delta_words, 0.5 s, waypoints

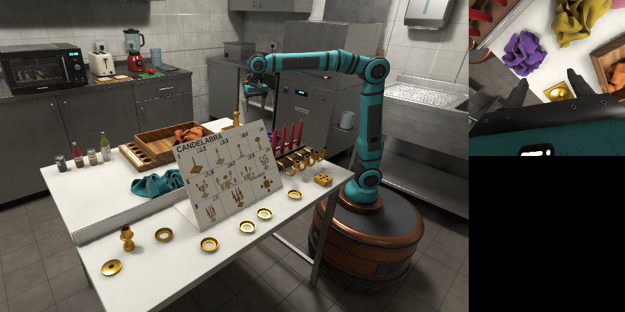R 113 449 1354, -1 100 1, -94 0 -33, 78. Base. Camera 663, 1 47 88, 100 -2 0

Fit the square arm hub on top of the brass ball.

R right 85 up 14 near 136 ccw 37 tipright 1
